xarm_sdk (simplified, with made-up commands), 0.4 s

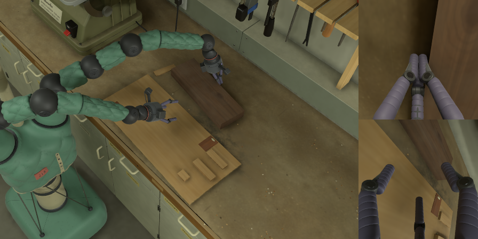R 411 532 94, 13 87 -48, 7 47 88, 79. L 412 852 37, 34 15 -93, 40 -92 0, 2. Camera 1217 -286 1605, -40 43 -81, 69 72 5
right.set_servo_cartesian([410.8, 532.2, 94.4, 118.4, -0.2, 171.5])
right.set_gripper_position(658)
left.set_servo_cartesian([412.5, 852.1, 36.6, -179.9, -22.1, 23.7])
left.set_gripper_position(16)

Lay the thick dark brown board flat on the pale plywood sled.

right.set_servo_cartesian([391.2, 576.9, 80.8, 119.5, 2.4, 174.9])
right.set_gripper_position(659)
left.set_servo_cartesian([398.3, 812.6, 29.9, -190.8, -16.2, 25.5])
left.set_gripper_position(0)
